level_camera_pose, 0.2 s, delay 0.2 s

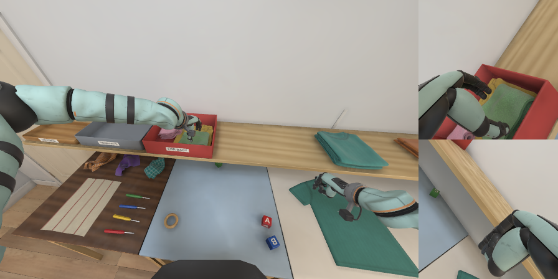R 396 476 278, -4 97 26, -13 -26 96, 0, tips 18 37 67, 14 40 104, 5 37 63. L -60 361 457, 7 99 15, -41 16 -90, 54, tips 13 -6 104, 17 -73 105, 4 -73 105. Base. Head 0 40. Camera 792, 0 65 76, 100 0 0
R599619319496597526487474596000t500500500i500500500m500500500 L485590364507599515459516410054t500500500i500500500m500500500 B500500500 E500500

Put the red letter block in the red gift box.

Rt500499500 L484587364508598519460520411055i500499500m500499500
